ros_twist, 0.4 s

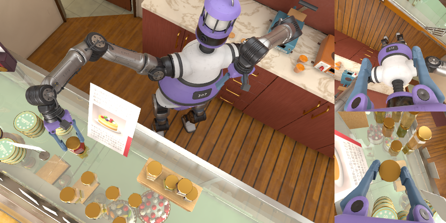R 373 -676 1372, 61 18 -77, 28 -96 0, 50. L 308 -22 1449, 0 0 -100, 0 -100 0, 100. Camera 663 -476 2248, -34 19 -92, 27 96 10

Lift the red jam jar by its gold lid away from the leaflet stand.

right_twist: {linear: {x: 0.000, y: 0.000, z: 0.012}, angular: {x: 0.00, y: 0.00, z: 0.00}}
right_gripper: {position: 0.040}
left_twist: {linear: {x: 0.000, y: 0.000, z: 0.000}, angular: {x: 0.00, y: 0.00, z: 0.00}}
left_gripper: {position: 0.100}
